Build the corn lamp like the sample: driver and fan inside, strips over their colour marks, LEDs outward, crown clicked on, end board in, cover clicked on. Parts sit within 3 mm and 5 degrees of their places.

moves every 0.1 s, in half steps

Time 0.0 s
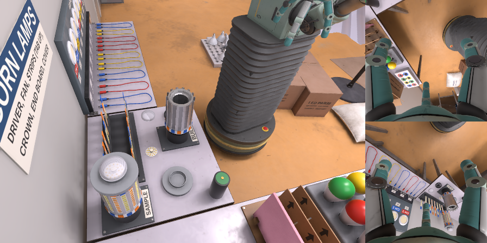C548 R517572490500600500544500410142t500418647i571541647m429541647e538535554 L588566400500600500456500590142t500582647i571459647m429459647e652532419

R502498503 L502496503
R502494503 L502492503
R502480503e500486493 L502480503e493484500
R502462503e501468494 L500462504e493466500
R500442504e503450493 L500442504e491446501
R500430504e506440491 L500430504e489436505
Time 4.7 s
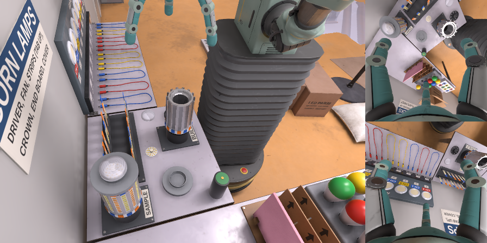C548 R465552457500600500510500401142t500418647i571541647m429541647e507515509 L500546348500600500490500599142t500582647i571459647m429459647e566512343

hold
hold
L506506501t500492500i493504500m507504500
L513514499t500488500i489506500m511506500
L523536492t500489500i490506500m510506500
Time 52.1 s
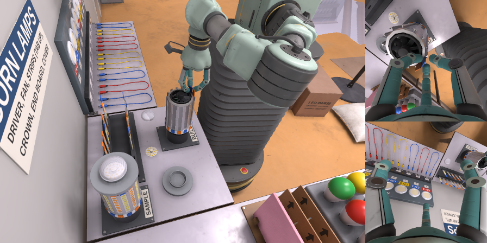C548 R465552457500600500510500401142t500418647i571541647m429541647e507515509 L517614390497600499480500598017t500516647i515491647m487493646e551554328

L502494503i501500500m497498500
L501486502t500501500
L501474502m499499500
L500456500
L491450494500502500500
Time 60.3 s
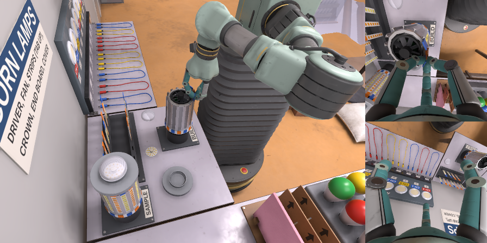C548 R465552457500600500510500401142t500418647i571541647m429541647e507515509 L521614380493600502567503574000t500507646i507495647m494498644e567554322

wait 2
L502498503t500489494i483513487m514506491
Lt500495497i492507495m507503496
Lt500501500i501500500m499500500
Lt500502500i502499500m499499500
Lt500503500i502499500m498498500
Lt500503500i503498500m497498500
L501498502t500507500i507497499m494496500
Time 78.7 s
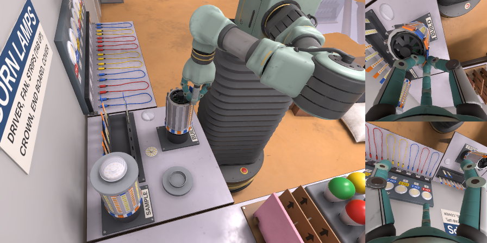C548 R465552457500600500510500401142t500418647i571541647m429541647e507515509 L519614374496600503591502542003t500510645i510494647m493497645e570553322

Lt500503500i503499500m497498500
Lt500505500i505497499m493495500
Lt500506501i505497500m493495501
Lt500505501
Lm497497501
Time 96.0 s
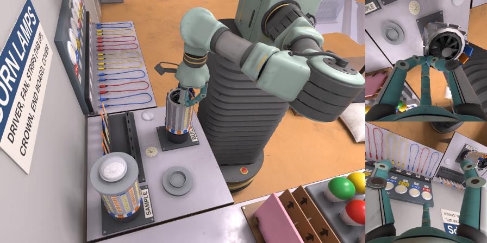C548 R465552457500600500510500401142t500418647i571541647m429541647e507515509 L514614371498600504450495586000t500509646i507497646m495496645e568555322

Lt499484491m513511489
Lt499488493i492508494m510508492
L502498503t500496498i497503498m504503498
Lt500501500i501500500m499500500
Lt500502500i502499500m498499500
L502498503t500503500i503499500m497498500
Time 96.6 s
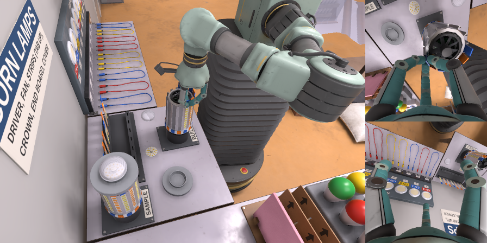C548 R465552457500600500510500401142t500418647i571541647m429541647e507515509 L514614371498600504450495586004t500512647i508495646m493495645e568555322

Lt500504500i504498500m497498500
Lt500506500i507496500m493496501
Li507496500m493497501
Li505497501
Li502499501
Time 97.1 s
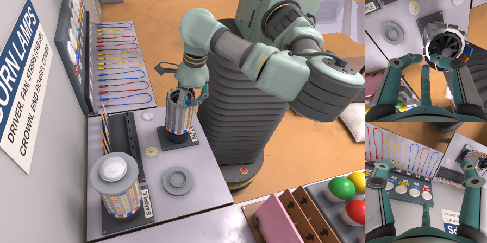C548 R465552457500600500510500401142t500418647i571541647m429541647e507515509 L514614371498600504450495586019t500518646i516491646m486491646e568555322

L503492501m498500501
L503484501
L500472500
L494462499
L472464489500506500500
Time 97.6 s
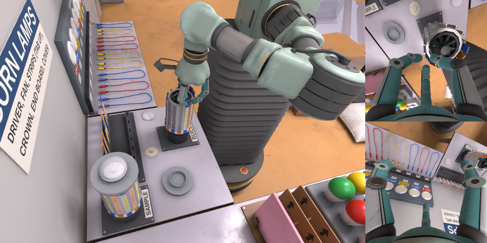C548 R465552457500600500510500401142t500418647i571541647m429541647e507515509 L514610370498600504450495586020t500518646i516491647m484491647e569554322

L439480475498518501500e463476516
L403500460497530499500e441476523
L377518448497540499500e423476532
L363528440497546499500
L359534438496550500500
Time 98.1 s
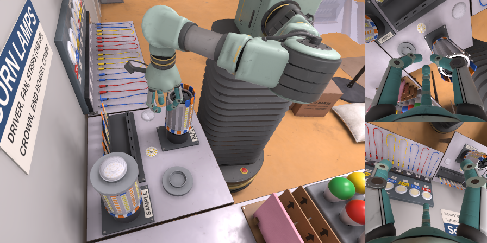C548 R465552457500600500510500401142t500418647i571541647m429541647e507515509 L493612361500600504471497596020t500518646i516491647m484491647e558549327

L361536437497552502500
L361538437497552502500
L362544439497552502500
L364552439495550503500
L380560448495546503500
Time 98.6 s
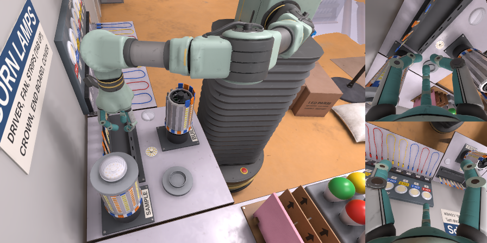C548 R465552457500600500510500401142t500418647i571541647m429541647e507515509 L464621348501600502507498600020t500518646i516491647m484491647e536551338

L402568458497540502500
L435568472497530502500
L464562485
L488546496499510503500
L500528500499504503500
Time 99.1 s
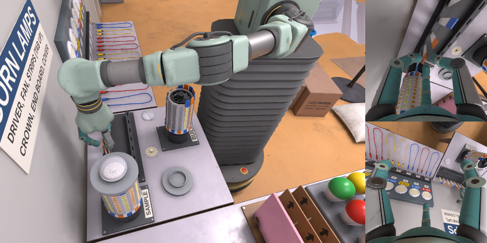C548 R465552457500600500510500401142t500418647i571541647m429541647e507515509 L453634343501600500523499597020t500518646i516491647m484491647e522561349

L504512502
L504504502
L502500503
hold
hold
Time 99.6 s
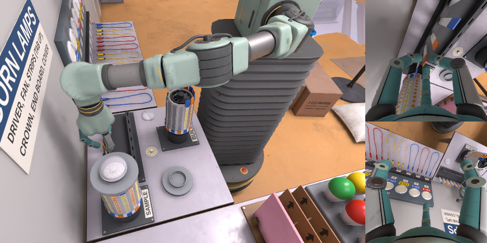C548 R465552457500600500510500401142t500418647i571541647m429541647e507515509 L452635343500600500524500597020t500518646i516491647m484491647e522563349

hold
hold
hold
L505496504
L507496503
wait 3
Lt500496500i496502500m504502500
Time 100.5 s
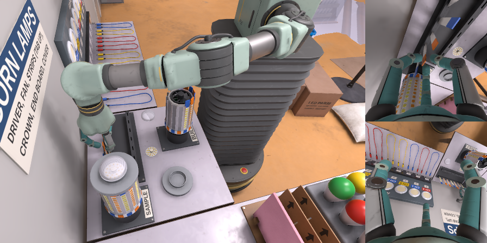C548 R465552457500600500510500401142t500418647i571541647m429541647e507515509 L453635343500600500524500597020t500518646i516491647m484491647e523563348

L503498501t500495500m505503500
Lt500495500i495503500
Lt500495500i495503500m505503500
Lt500495500i495503500m505503500
Lt500495500i495503500m505503500
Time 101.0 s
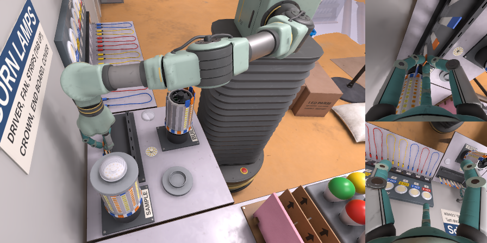C548 R465552457500600500510500401142t500418647i571541647m429541647e507515509 L453635342500600500524500597005t500510647i509495647m491495647e523563348

L505488504t500495500i499501499m506503499
L505476504t500497498i494504496m506502497
L504454502t500492495i486508491m512506492
L506434506500496500500t500487491i479512485m517509487
L524416523500480500500i479512486
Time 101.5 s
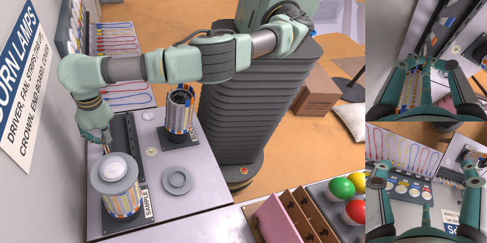C548 R465552456500600500510500401142t500418647i571541647m429541647e507515509 L453629343500600500523500597000t500508645i508495646m494498646e523560348

L548406545498458501500t500487492i480512486m517508488
L571400567498434501500i481512487m517509488
L585396581498416501500
L592396589499406503500
L594398592499402503500
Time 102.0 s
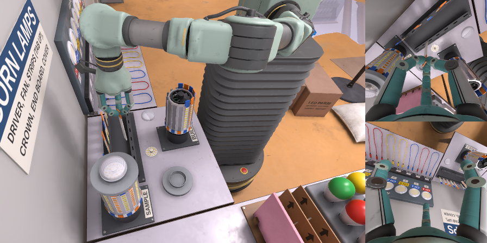C548 R465552457500600500510500401142t500418647i571541647m429541647e507515509 L467609356498600499474501597000t500507645i508495646m494498645e535546340

L595400594498400501500
L595400594498400501500
L595398594497398499500
L594398592497400499500
L592400593497400499500
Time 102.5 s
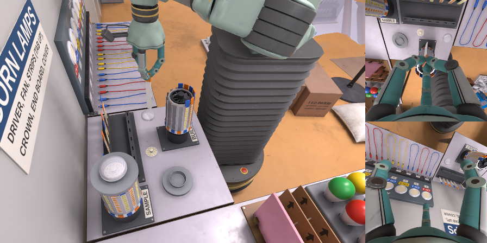C548 R465552457500600500510500401142t500418647i571541647m429541647e507515509 L486589374499600496418501557000t500507645i508495646m494498645e545536338

L591406591497404499500
L585418586496412498500
L576436575498426497500
L558464558499446498500
L541490543501466497500e495490508
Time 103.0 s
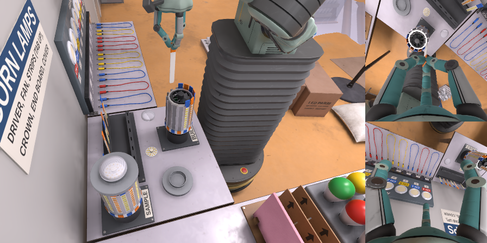C548 R465552457500600500510500401142t500418647i571541647m429541647e507515509 L501576390502600494400502507000t500507645i508495646m494498645e547528341

L524506523502482499500
L512508511
hold
L502502503
hold
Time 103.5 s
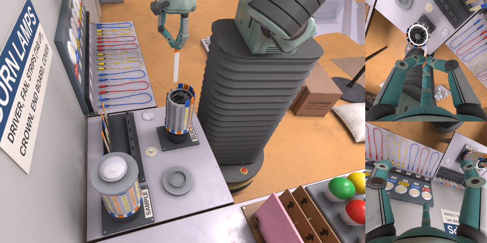C548 R465552456500600500510500401142t500418647i571541647m429541647e507515509 L503577391503600495400503502000t500507645i508495646m494498645e547528341

L502500503
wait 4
L501498502
hold
hold
L499500503
L499504503
L499512503500502500500
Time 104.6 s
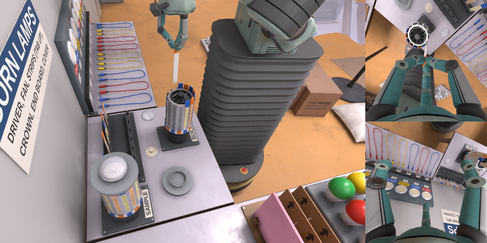C548 R465552457500600500510500401142t500418647i571541647m429541647e507515509 L503578391503600495400503502000t500507645i508495646m494498645e546528341

L501520502
L501528502
L502536503
L502548503
L502558503
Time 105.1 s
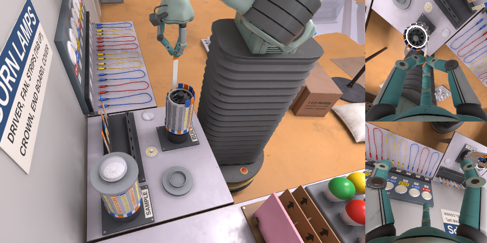C548 R465552457500600500510500401142t500418647i571541647m429541647e507515509 L502584391503600495400503503000t500507645i508495646m494498645e545532340

L504572502
L504584502
L503594501
L501596502
L501586502
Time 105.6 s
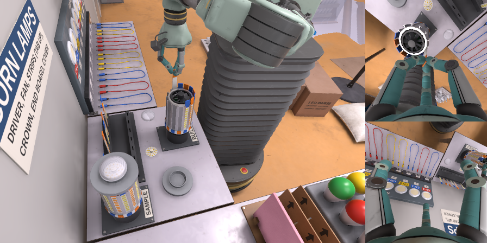C548 R465552457500600500510500401142t500418647i571541647m429541647e507515509 L502602391503600495400503503000t500507645i508495646m494498645e542542337

L502574503
L502554503
L502536503
L502520503
hold
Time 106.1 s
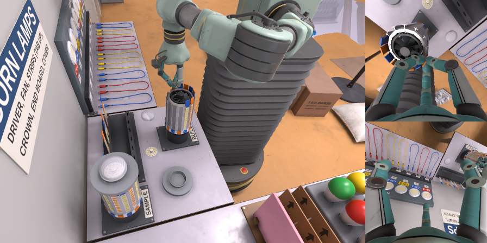C548 R465552457500600500510500401142t500418647i571541647m429541647e507515509 L502613391503600495400503503000t500507645i508495646m494498645e540548336

hold
L501498502
hold
hold
Lt500493497i490506495m509505495
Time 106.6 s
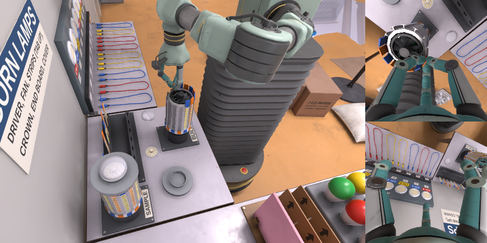C548 R465552457500600500510500401142t500418647i571541647m429541647e507515509 L502614391503600495400503503000t500507645i508495646m494498645e540548336

L501498502t500501500i500501500m501500500
Lt500502500i501499500m499499500
Lt500503499i502499499m498499499
Lt500503499i503499499m497498499
L504498502t500506500i506497499m492495500
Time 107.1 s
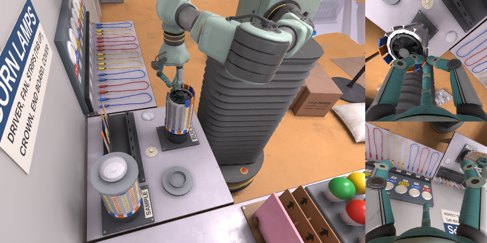C548 R465552457500600500510500401142t500418647i571541647m429541647e507515509 L502614391503600495400503503007t500511645i511494646m491496645e540548336

Lt500506501m492494501
Lt500505501i504498500
Lt500503501
L502494503
L502486503
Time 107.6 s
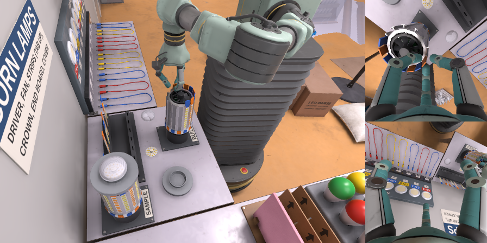C548 R465552457500600500510500401142t500418647i571541647m429541647e507515509 L502614391503600495400503503020t500517646i516491646m484491646e540549336

L499474503
L496462498
L479464485500498500500
L455480467501494502500
L425502446501488502500
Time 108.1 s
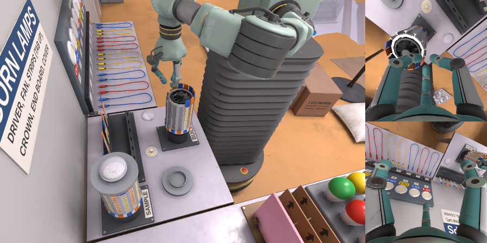C548 R465552457500600500510500401142t500418647i571541647m429541647e507515509 L498609388502600496400502501020t500518646i516491646m484491646e541546336

L400524428501484502500
L385536416503480501500
L379542413502480503500
L380542412502478503500
L382544414502478503500
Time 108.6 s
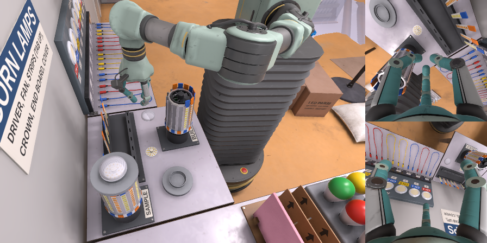C548 R465552456500600500510500401142t500418647i571541647m429541647e507515509 L474616371502600498401502487020t500518646i516491646m484491646e536551338

L384546415502478503500
L385550416500480504500
L395554424500482504500
L413558437500484504500
L439558456500488504500
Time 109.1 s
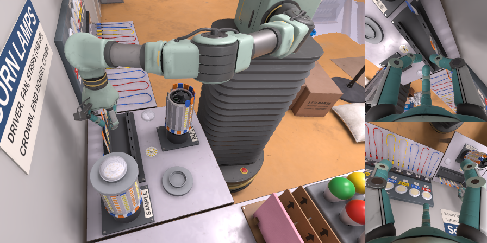C548 R465552457500600500510500401142t500418647i571541647m429541647e507515509 L453628355501600500403501474020t500518646i516491646m484491646e524559348

L467554478
L487542491
L498526501
hold
L502502503
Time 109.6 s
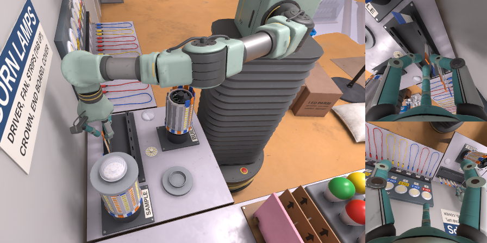C548 R465552457500600500510500401142t500418647i571541647m429541647e507515509 L450635353500600500404500472020t500518646i516491646m484491646e520565351

hold
hold
hold
L503498501t500496500i497501500m503502500
L504500500t500495500i497502500m504502500
Li497502500
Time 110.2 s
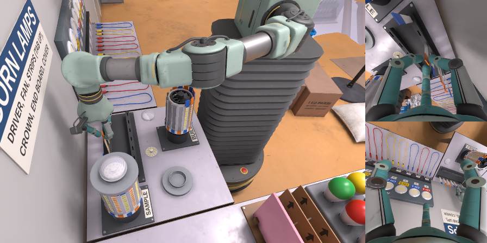C548 R465552457500600500510500401142t500418647i571541647m429541647e507515509 L450636353500600500404500472014t500514646i514492646m486492646e520565351

L504498500t500495500i496502500m504502500
Lt500495500i496502500m504502500
L503494501m504502500
L504488502t500495500i496502500m504503500
L502478503t500497498i497502498m503502498
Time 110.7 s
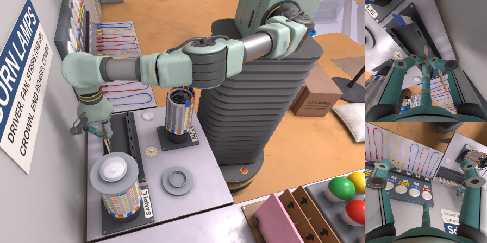C548 R465552457500600500510500401142t500418647i571541647m429541647e507515509 L450635352500600500404500472006t500509647i510494647m490494647e520565351

L502458503t500492495i491506494m510506493
L508436505500502500500t500487491i485510489m516510488
L527418509500518500500t500485491i485510489m517511488
L553410516500538500500i487510491m513511491
L580406522498562501500m512511491
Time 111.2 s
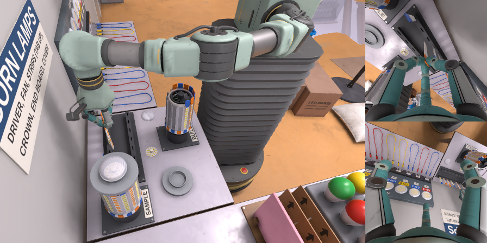C548 R465552457500600500510500401142t500418647i571541647m429541647e507515509 L454622354500600500401500484000t500508646i506495644m495495644e524558348

L596402529499580503500i488510491
L605402531501592502500
L609404533501598502500
L610406532501600502500
L610406532503600501500i489511492m511512491e578448467
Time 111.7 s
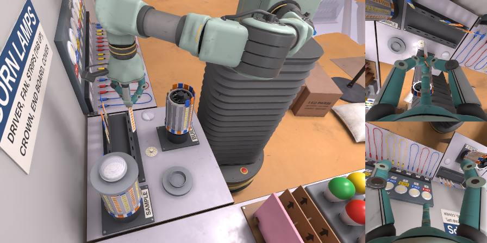C548 R465552457500600500510500401142t500418647i571541647m429541647e507515509 L475603359497600501411497546000t500508646i506495644m494495644e541546336

L610406532502598499500
L610406532502598499500
L610406532502598499500
L609406533503596501500
L602416530502590499500i490511492m510512492
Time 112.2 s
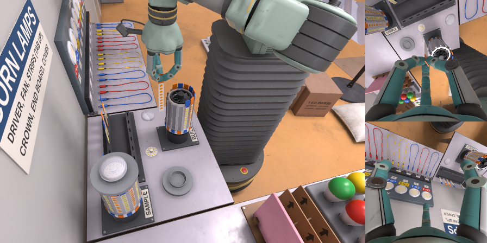C548 R465552457500600500510500401142t500418647i571541647m429541647e507515509 L496585365498600503461496592000t500508646i506496644m494495644e558537331

L591428528502578499500
L574450524502558499500
L557470518502538499500
L534488512
L516498506
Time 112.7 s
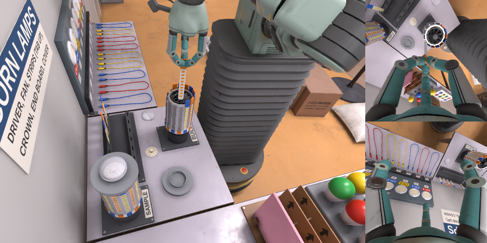C548 R465552457500600500510500401142t500418647i571541647m429541647e507515509 L509577369499600504494496600000t500508646i506496644m494495645e566534329

Li491511492m509513492
L502502503
hold
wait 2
L504498502
L505502504
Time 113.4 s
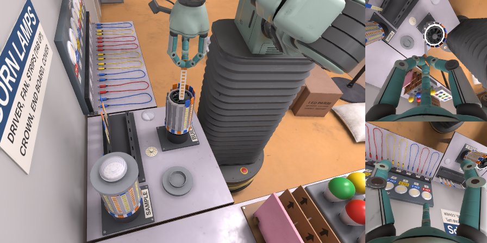C548 R465552457500600500510500401142t500418647i571541647m429541647e507515509 L509578369500600505494495600000t500509646i506496644m494496645e567535329

L505510504498498501500t500484491i492511493m508513493
L505520504
L504530502
L504536502
L502546503
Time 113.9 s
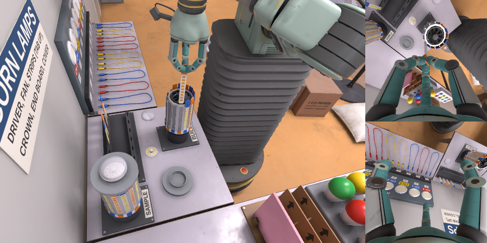C548 R465552457500600500510500401142t500418647i571541647m429541647e507515509 L510582369499600504493496600000t500509646i506496644m494496645e567537328

L502558503t500484490m507513492
L502572503500500500500
L504586502
L504594502i493511494m506513493e494540490
L503596501
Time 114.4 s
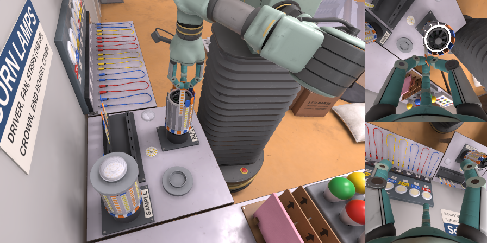C548 R465552457500600500510500401142t500418647i571541647m429541647e507515509 L510598369500600504493496600000t500509646i506496644m494496645e566545325

L501586502
L502572503
L502552503
L502536503
L502518503t500483490i494512494
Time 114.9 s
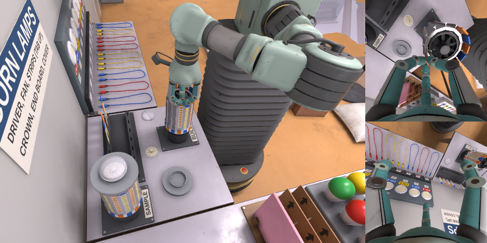C548 R465552456500600500510500401142t500418647i571541647m429541647e507515509 L510612369500600504493496600000t500509646i506496645m494496645e565551324

L502508503
hold
hold
L502498503
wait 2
Lt500491495i497506497m503506497
L502500503t500501500i499500500m501500500
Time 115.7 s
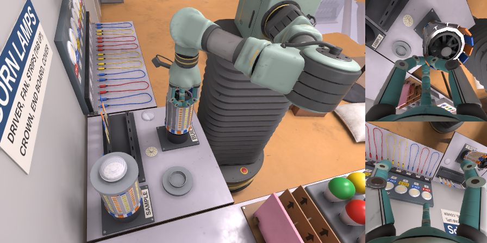C548 R465552457500600500510500401142t500418647i571541647m429541647e507515509 L510614369500600504493496600000t500509646i506496645m494496645e565551324

Lt500502500i501499500m499499500
Lt500503500i503499500m497499500
Lt500503500i504499500m496499500
Lt500506500i506497500m494498500
Li508497501m492497501
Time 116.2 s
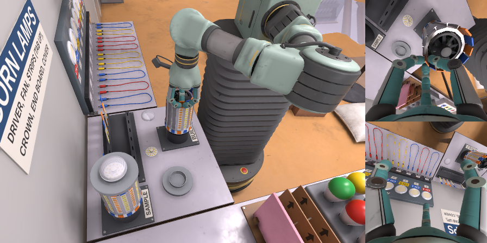C548 R465552457500600500510500401142t500418647i571541647m429541647e507515509 L510614369500600504493496600009t500514646i510494645m490494645e565552324

Li507497501
Li503499501m497498501
L503494501
L503486501
L500476500
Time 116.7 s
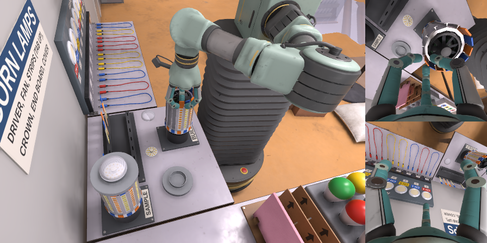C548 R465552457500600500510500401142t500418647i571541647m429541647e507515509 L510614369500600504493496600020t500517646i516491646m485491646e565551324

L497464499
L486462492500502500500
L461476475500506500500
L431496454499510498500
L404518435497514499500
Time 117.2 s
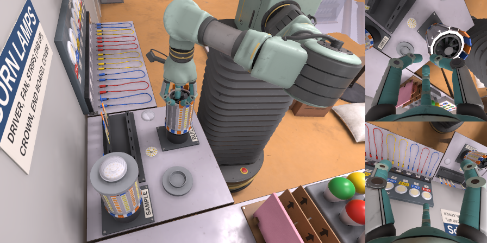C548 R465552457500600500510500401142t500418647i571541647m429541647e507515509 L505609366500600504495496600019t500517646i515491646m485491646e563549325

L387532423496518500500
L379540418497520502500e422498533
L376542417497522502500
L378544416497522502500
L379544418495522503500
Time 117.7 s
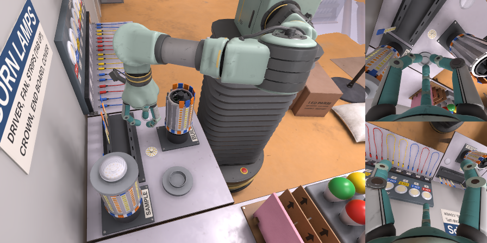C548 R465552456500600500510500401142t500418647i571541647m429541647e507515509 L480617349501600503509497600019t500517646i515491646m485491646e548549331

L382550419495520503500
L389552426497520502500
L405558437497518502500
L428558453497514502500
L457554473
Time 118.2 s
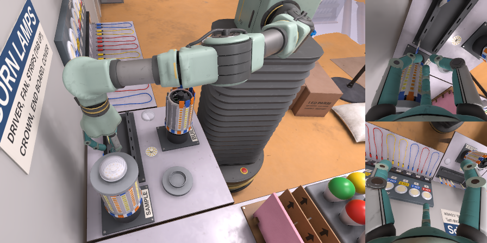C548 R464552457500600500510500401142t500418647i571541647m429541647e507515509 L459628334501600501522499598019t500517646i515491646m485491646e528557344

L481546488
L496530498
L503516501
L504504502
hold
